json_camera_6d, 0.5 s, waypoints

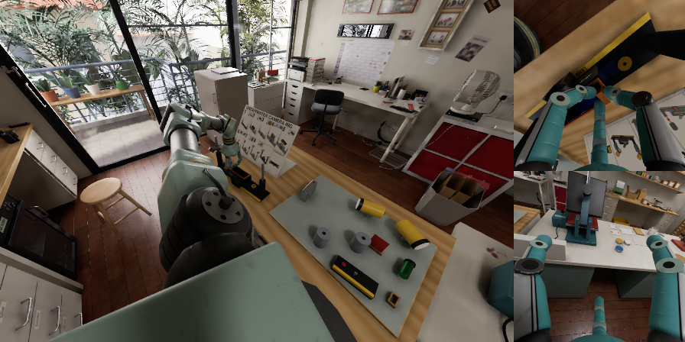R 446 608 -107, 83 -9 55, 41 77 -49, 142, tips 0 -82 147, 71 41 147, -71 41 147. L -129 -31 914, 1 71 70, -63 -54 56, 13, tips 0 16 146, 12 -7 146, -12 -6 145. Base. Head 66 41. Camera 666, 0 -75 -66
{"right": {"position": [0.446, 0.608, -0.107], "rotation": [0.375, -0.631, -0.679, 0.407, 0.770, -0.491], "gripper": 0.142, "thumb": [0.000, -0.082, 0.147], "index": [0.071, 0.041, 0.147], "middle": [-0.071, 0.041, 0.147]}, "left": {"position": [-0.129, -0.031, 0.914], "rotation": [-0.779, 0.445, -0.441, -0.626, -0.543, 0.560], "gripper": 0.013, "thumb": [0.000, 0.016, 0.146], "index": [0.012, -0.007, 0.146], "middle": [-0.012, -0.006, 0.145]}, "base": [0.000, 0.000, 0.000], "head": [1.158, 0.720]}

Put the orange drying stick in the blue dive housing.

{"right": {"position": [0.447, 0.609, -0.107], "rotation": [0.375, -0.630, -0.680, 0.407, 0.771, -0.490], "gripper": 0.142, "thumb": [0.000, -0.082, 0.147], "index": [0.071, 0.041, 0.147], "middle": [-0.071, 0.041, 0.147]}, "left": {"position": [-0.129, -0.031, 0.914], "rotation": [-0.780, 0.444, -0.441, -0.626, -0.552, 0.551], "gripper": 0.024, "thumb": [0.000, 0.022, 0.147], "index": [0.018, -0.010, 0.146], "middle": [-0.017, -0.009, 0.146]}, "base": [0.000, 0.000, 0.001], "head": [1.158, 0.720]}
